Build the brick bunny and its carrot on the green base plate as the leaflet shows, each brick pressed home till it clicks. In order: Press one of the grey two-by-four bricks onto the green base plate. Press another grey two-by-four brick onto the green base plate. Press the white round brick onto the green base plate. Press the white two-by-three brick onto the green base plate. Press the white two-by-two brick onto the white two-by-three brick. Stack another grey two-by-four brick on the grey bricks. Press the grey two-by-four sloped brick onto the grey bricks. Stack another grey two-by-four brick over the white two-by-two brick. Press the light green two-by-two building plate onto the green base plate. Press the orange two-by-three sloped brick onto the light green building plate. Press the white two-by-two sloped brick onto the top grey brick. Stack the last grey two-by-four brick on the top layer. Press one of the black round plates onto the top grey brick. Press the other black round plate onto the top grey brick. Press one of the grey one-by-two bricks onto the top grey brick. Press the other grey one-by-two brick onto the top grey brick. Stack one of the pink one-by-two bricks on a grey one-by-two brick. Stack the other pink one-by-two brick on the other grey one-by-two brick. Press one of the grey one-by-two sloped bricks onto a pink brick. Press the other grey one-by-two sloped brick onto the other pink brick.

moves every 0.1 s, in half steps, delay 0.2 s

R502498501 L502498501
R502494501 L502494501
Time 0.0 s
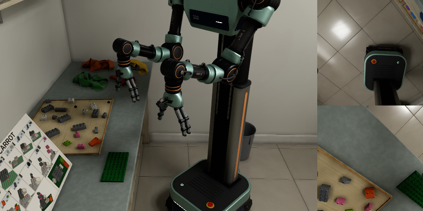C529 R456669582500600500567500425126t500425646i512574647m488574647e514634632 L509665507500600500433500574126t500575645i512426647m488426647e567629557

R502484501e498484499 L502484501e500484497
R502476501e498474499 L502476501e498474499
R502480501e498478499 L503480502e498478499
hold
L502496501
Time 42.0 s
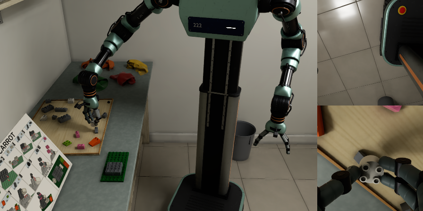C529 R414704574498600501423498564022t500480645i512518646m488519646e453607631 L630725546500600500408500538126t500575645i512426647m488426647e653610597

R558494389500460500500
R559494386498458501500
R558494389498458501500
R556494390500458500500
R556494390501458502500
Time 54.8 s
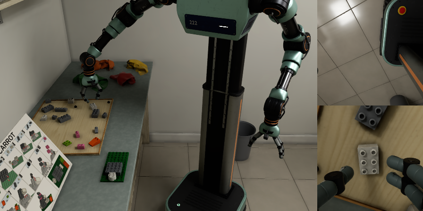C529 R400704638498600499412498452040t500471645i512528647m488528647e456593664 L621725543500600500416500554126t500575645i512426647m488426647e653610588

hold
R496518495t500497501i500503500m500503500 L500500497
R496540498500498500500t500496501m500504500
R500546500i500503500m500503500
R502538499t500498500
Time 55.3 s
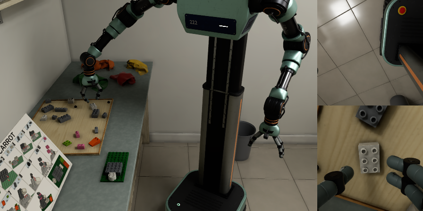C529 R400706638498600499412498452042t500470645i512529647m488529647e458599661 L622725542500600500416500554126t500575645i512426647m488426647e653610588

R503520497501500502500
R502506499
hold
hold
hold
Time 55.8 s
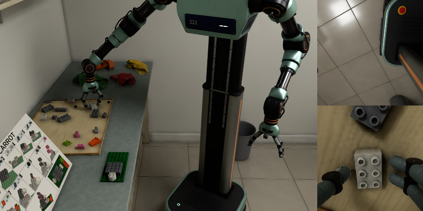C529 R400714638498600499413497452047t500467646i512531647m488531647e460605656 L621725543500600500416500554126t500575645i512426647m488426647e653610588

hold
R500496500
R501496502
hold
hold
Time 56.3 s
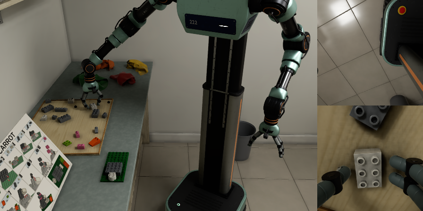C529 R399713638498600499413497452047t500467646i512531647m488531647e460605657 L621725543500600500416500554126t500575645i512426647m488426647e653610588

hold
Rt500505500i500495500m500495500
hold
Rt500505500i500495500m500495500
Rt500505500i500495500m500495500
Rt500505500i500495500m500495500
Rt500505500i500495500m500495500
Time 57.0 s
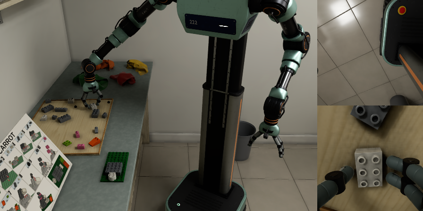C529 R400713638498600499413497452037t500472646i512527647m488526647e460605657 L621725543500600500416500554126t500575645i512426647m488426647e653610588

Rt500506500i500495500m500495500
Rt500501500i500495500m500498500
Rt500510497i500493498m500493498
Rt500520492i500486495m500485495
Rt500528487i500480492m500479492
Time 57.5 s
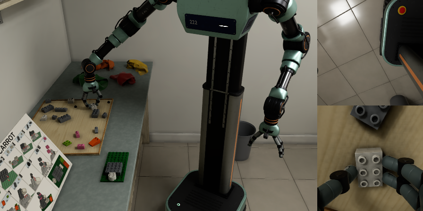C529 R400713638498600499413497452028t500476646i512521647m488522647e460605657 L622725543500600500416500554126t500575645i512426647m488426647e653610588

Rt500526488
R500484497t500527488i500479492m500478492
R502458493t500526488
R513452471500504500500
R530468435500508500500
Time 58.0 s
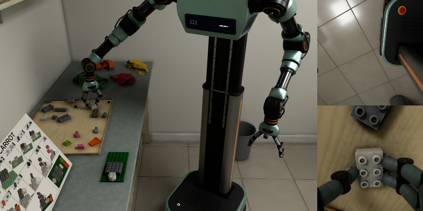C529 R399711638498600499413497452025t500479645i512521647m488521647e460604658 L621725543500600500416500554126t500575645i512426647m488426647e653610588

R539486409500512500500
R542492402500514500500
R542494399500512500500
R540494400499512498500
R542494399499512498500
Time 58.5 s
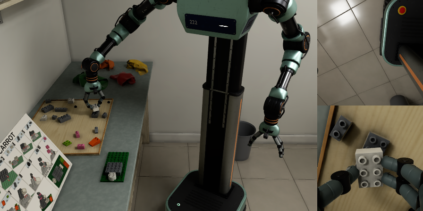C529 R408705618497600499408497460025t500479645i512521647m488521647e460601660 L622725543500600500416500554126t500575645i512426647m488426647e653610588

R542494402500512500500
R542494402500512500500
R542494399500512500500
R540494403500512500500
R543494401500514500500
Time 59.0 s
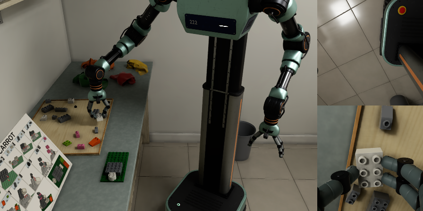C529 R418704590498600499404497471025t500479645i512521647m488521647e467616649 L622725543500600500416500554126t500575645i512426647m488426647e653610588

R541496405500512500500
R542496402500512500500
R542494402500512500500
R542494402500512500500
R543496404501512502500
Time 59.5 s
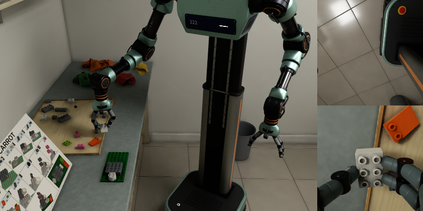C529 R429703563498600499402498483025t500479645i512521647m488521647e477629628 L622725542500600500416500554126t500575645i512426647m488426647e653610588

R542494402500512503500
R540494403498514501500
R541494405500514500500
R540494406500512500500
R540496403498512501500
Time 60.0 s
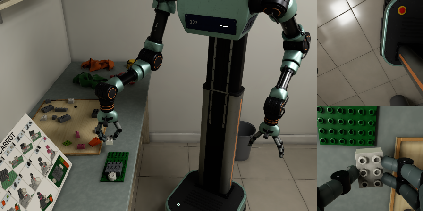C529 R441702533497600500400497496025t500479645i512521647m488521647e487632597 L622725542500600500416500554126t500575645i512426647m488426647e653610588

R534508424498510501500
R520524458
R509526485499502498500
R503512497
hold
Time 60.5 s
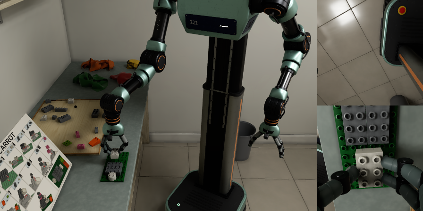C529 R447705516497600500400497503025t500479645i512521647m488521647e490627582 L622725542500600501416500554126t500575645i512426647m488426647e653610588

hold
hold
hold
hold
R497498503
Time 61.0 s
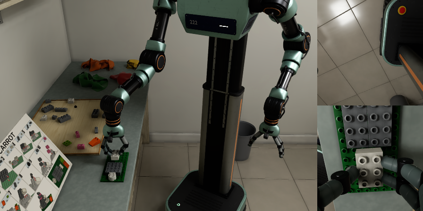C529 R448706515497600500400497504025t500479645i512521647m488521647e489627581 L622725542500600500416500554126t500575645i512426647m488426647e653610588

hold
hold
hold
R502510506500500503500
R503524510501500504500
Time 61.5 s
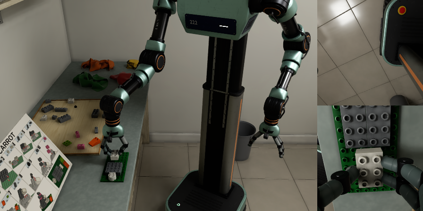C529 R447706516497600500400497504025t500479645i512521647m488521647e489627581 L622725542500600500416500554126t500575645i512426647m488426647e653610588

R503528507
R502524499
R500518497
R501514502t500525489i500478491m500478491
hold
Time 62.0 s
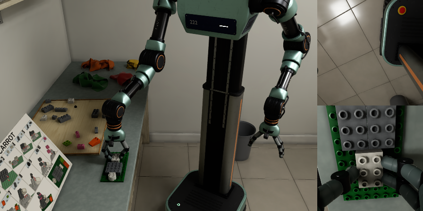C529 R448712516496600500400496504025t500479645i512521647m488521647e489626580 L622725542500600500416500554126t500575645i512426647m488426647e653610588

hold
hold
R500510503
R501518504
R501524504
R501526504500500500500
